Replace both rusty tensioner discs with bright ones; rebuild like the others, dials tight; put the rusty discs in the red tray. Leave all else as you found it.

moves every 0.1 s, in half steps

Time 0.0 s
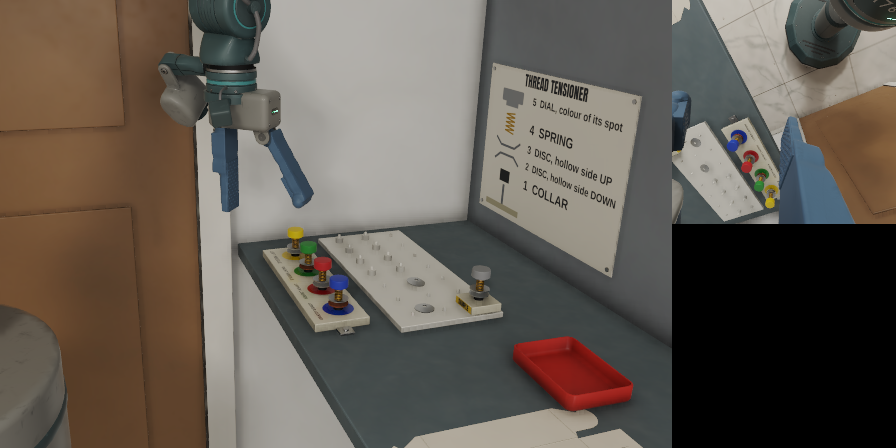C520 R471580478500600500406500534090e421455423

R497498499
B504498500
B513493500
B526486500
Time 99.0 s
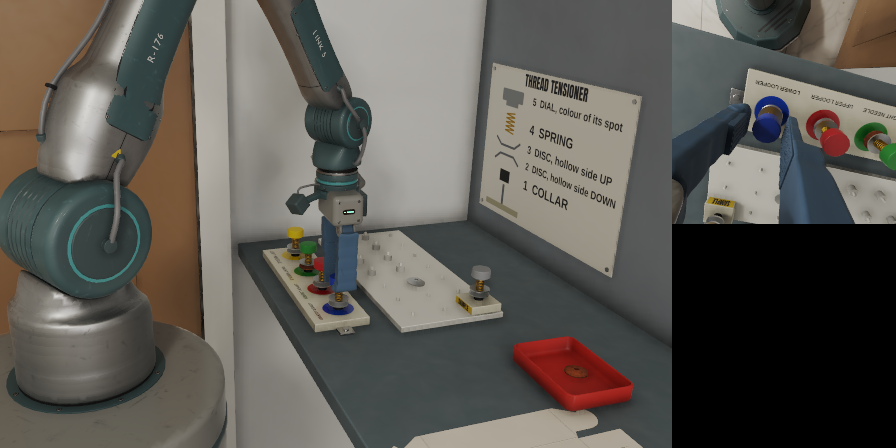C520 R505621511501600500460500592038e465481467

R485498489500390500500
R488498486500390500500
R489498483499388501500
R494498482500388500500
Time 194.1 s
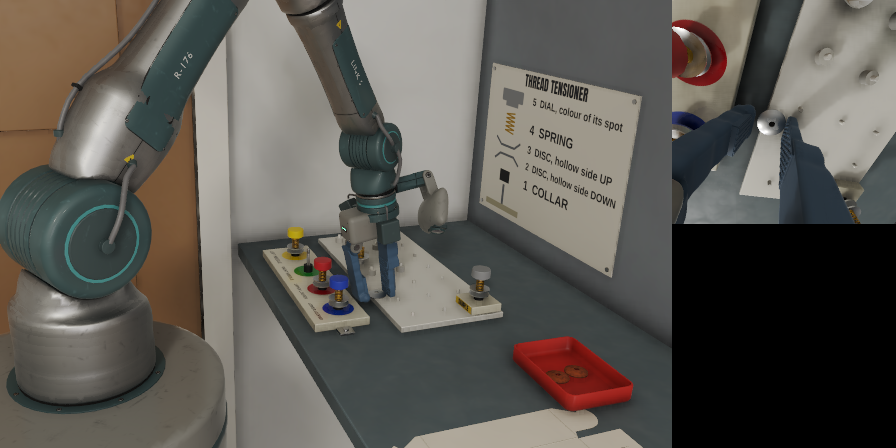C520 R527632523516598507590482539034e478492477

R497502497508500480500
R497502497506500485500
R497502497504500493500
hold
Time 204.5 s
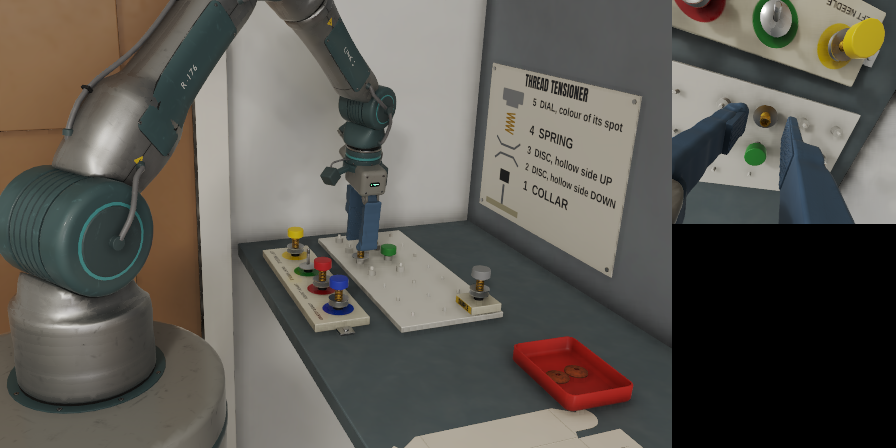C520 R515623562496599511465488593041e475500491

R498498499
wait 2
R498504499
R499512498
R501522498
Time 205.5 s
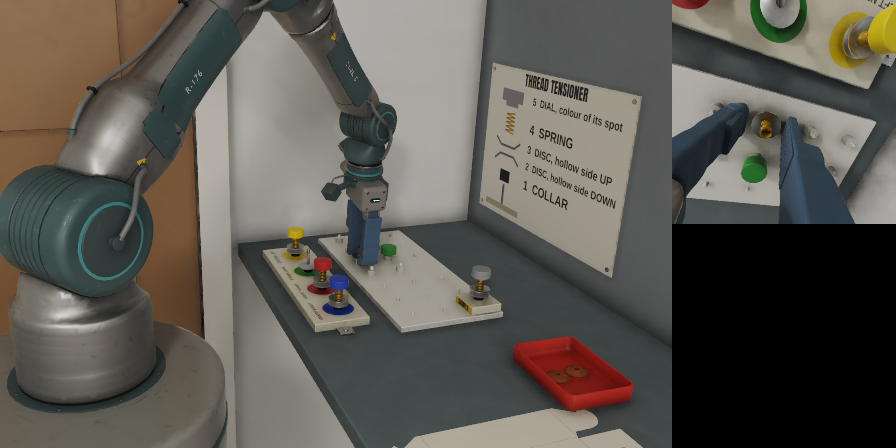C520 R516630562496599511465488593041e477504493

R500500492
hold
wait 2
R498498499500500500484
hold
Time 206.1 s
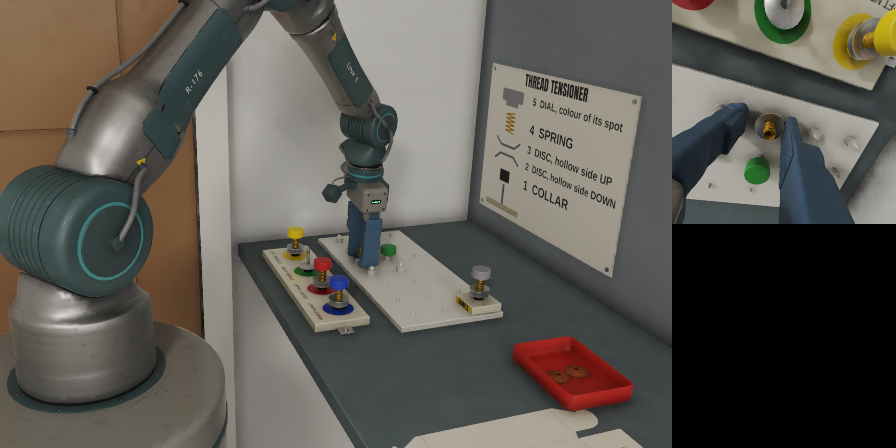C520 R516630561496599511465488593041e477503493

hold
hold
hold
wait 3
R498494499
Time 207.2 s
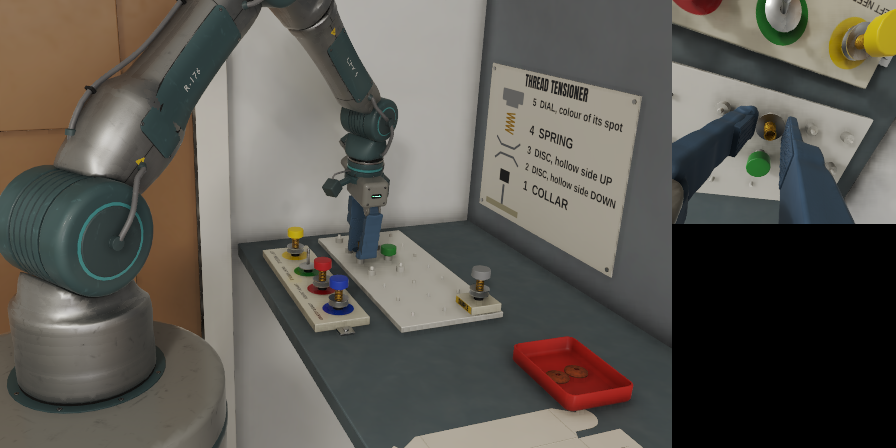C520 R516627561496599511465488593030e476502492

R498480499
R498488499
R498494499
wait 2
R493492496
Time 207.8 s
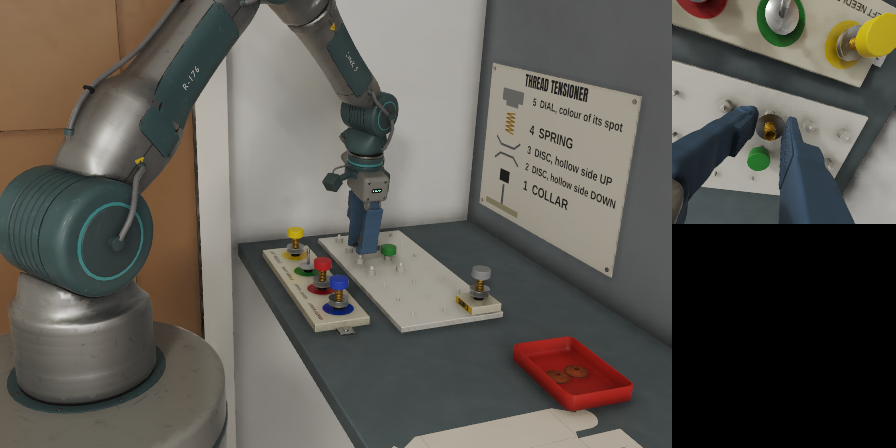C520 R516625561496599511465488593030e476501491

R484484491502500501500
R468476481
R454472473
R442468468
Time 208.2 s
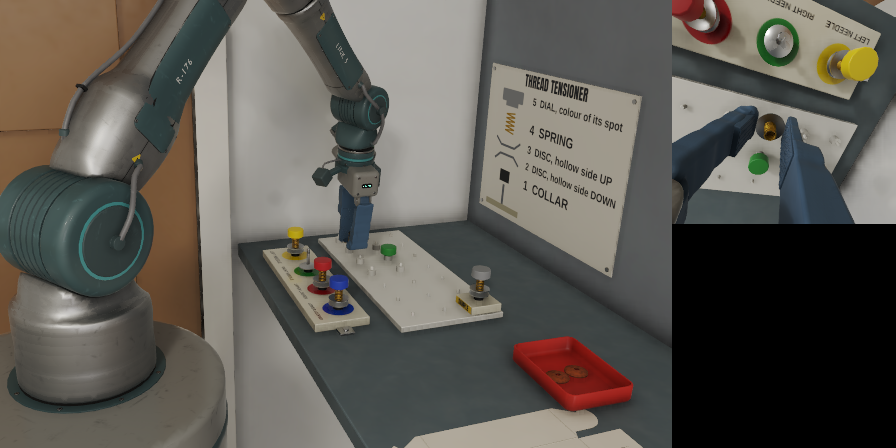C520 R510621558496599512465487593030e471496487

R437470464
R435478464
R439488465
R452502472
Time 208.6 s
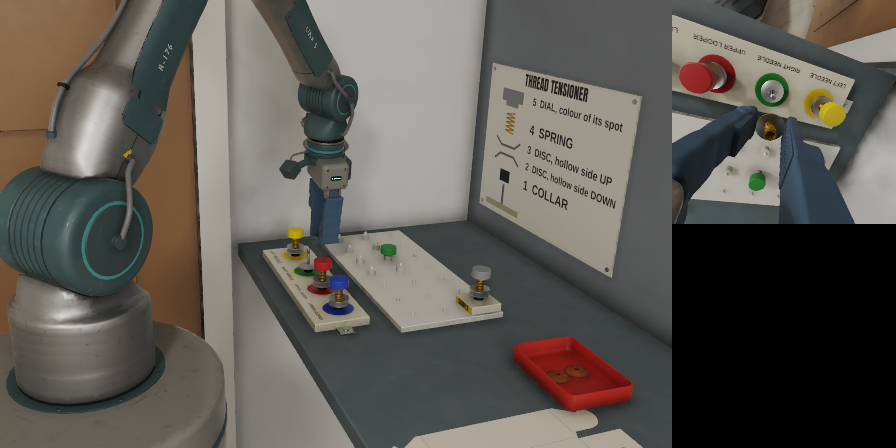C520 R497617550497599512465487593030e463488481

R466512480499500502500
R482516489
R493512496
hold
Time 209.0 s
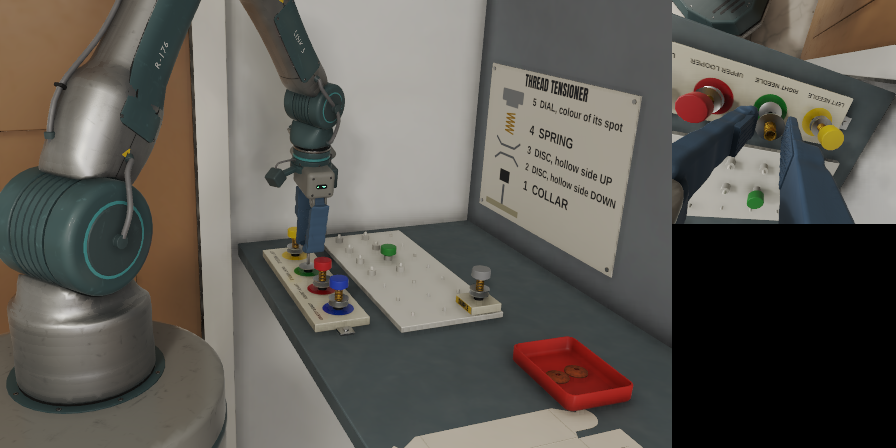C520 R492620548496599512465487593030e462487481

hold
hold
R499502498
R498506499
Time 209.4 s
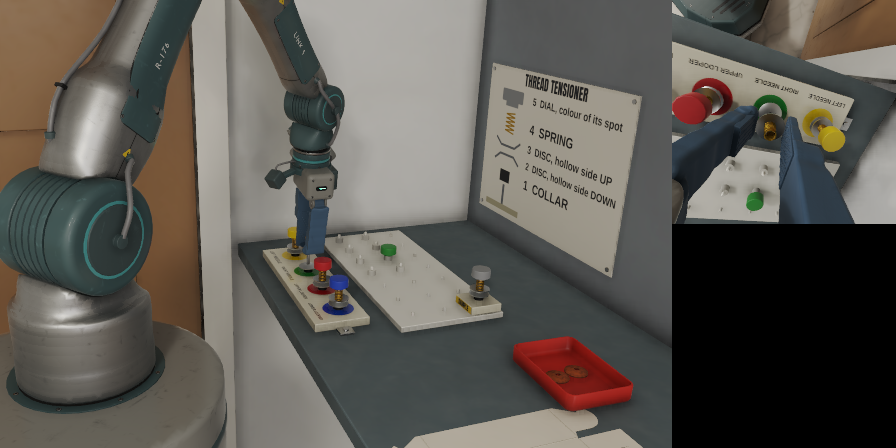C520 R492620548496599512465487593030e462488481

R498506499
R500506500
hold
hold
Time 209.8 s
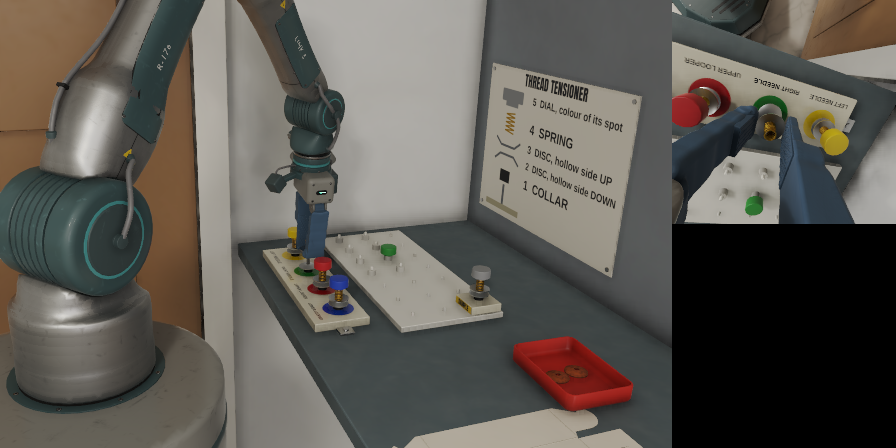C520 R492622548496599512465487593030e463488482

hold
R499500498
R499504498
R499506498
R498506499
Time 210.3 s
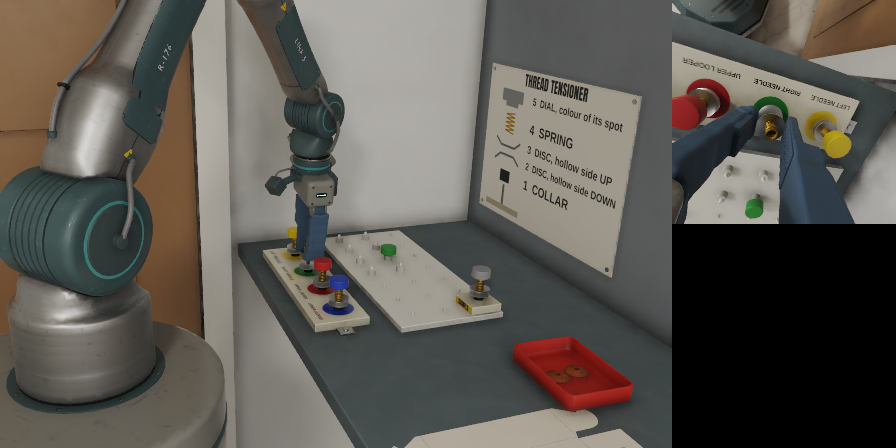C520 R492623548496599512465487593030e463489483

R498504499
hold
hold
hold
R499504498
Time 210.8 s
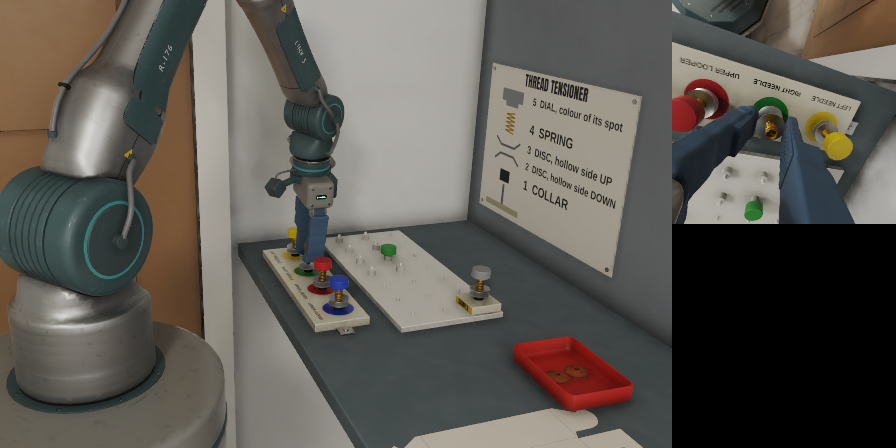C520 R492624548496599512465487593030e463489483

R499512498
R500518500
R500518500500500500510
R498510499500500500507
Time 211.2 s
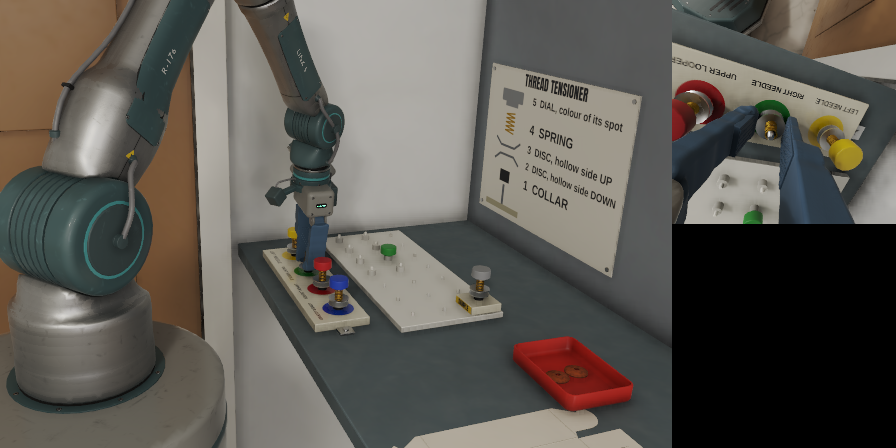C520 R492628548495599512465487593034e465491485

hold
R499496498
hold
hold
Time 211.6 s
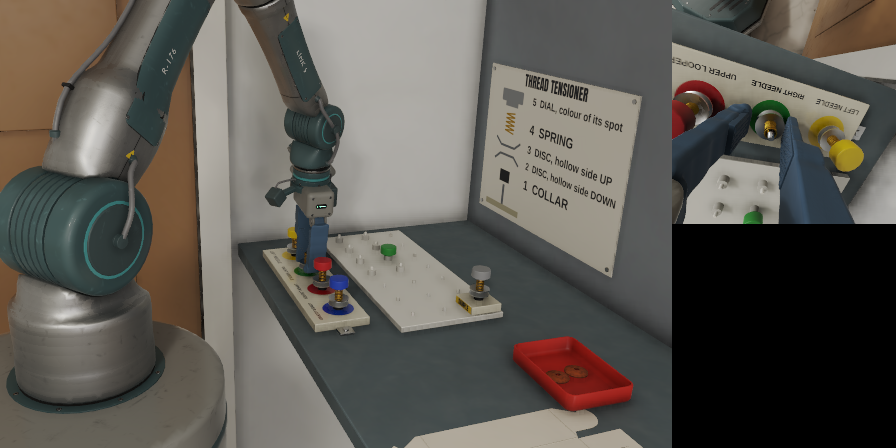C520 R492628548495599512465487593037e465491485

hold
R498498501
R496496505
R496490505
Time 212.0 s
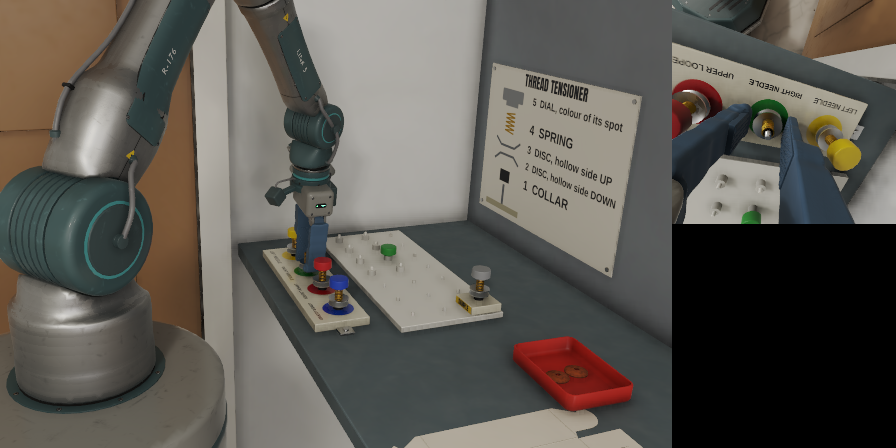C520 R492628549495599512465487593037e464491486

R498478501
R499460498
R501446498
R510446503
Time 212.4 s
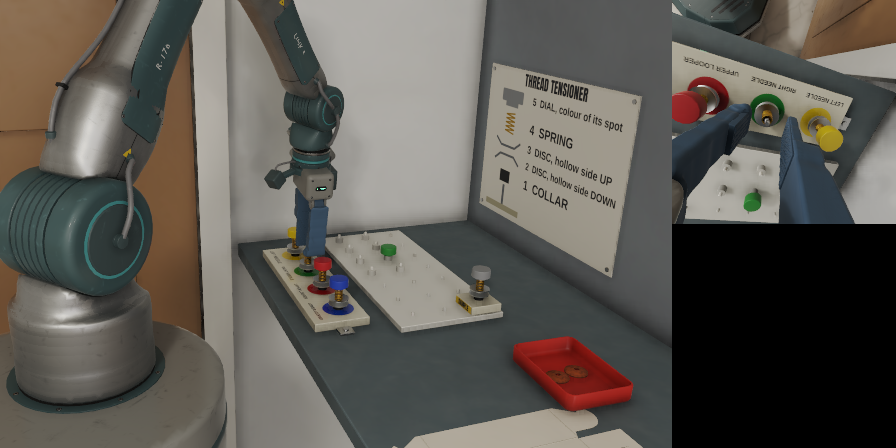C520 R492619549496599512465487593037e462488482

R524456511499500498503
R550476524495500497500
R568496533492500498500
R581510538492500498500
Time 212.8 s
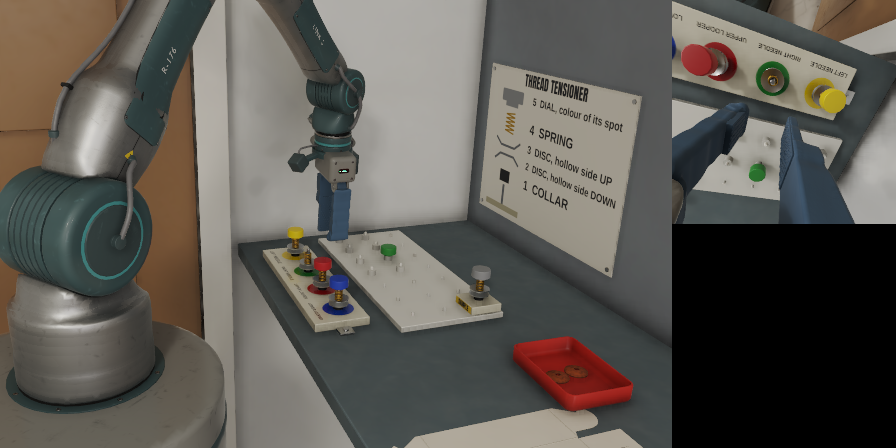C520 R504616555497600508465491593040e466491484

R587514538493500496500
R586514540493500496500
R584514538493500496500
R571516533493500496500
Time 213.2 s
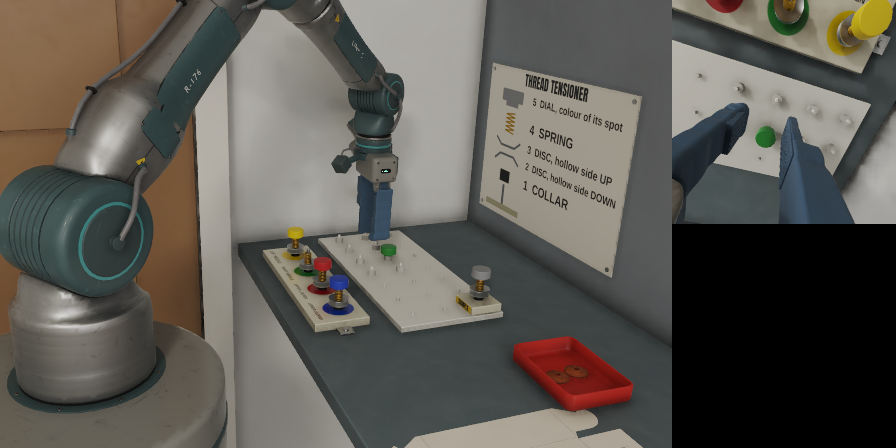C520 R523619563499600502465498594040e476503493

R555518526
R531516515499500497500
R512510507
hold
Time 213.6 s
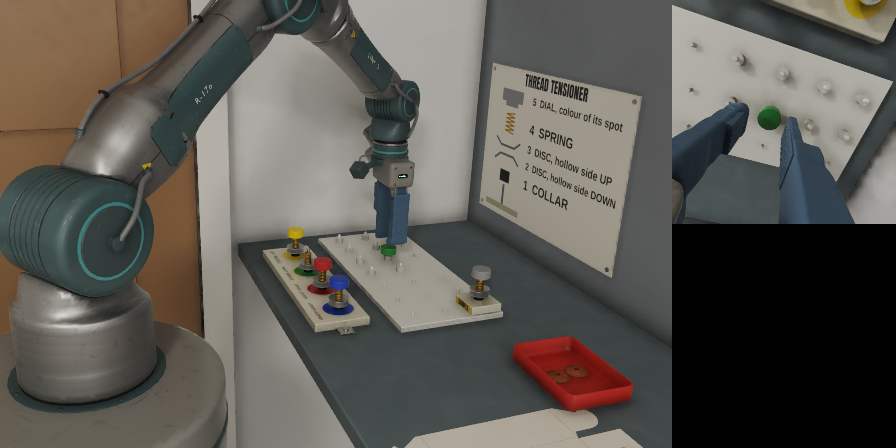C520 R529623566500600500465500594040e481511498

hold
R496498499
hold
hold
hold
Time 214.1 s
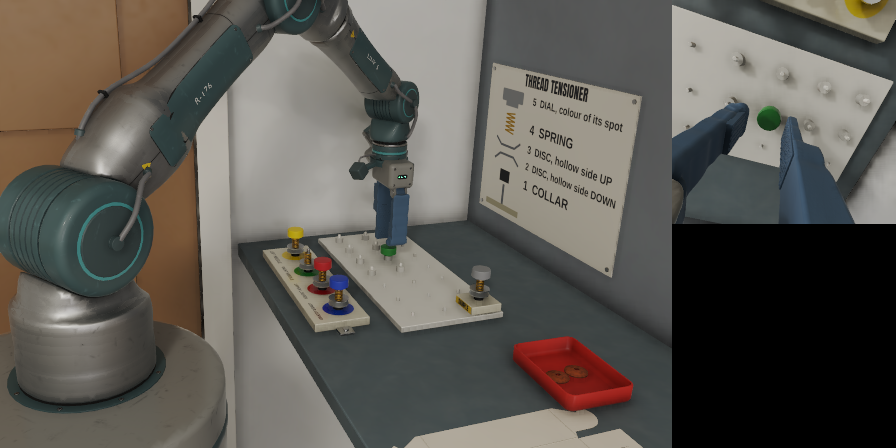C520 R529623566500600501465500594040e481511498

R499502497
R499510497
R499520497
R498524499
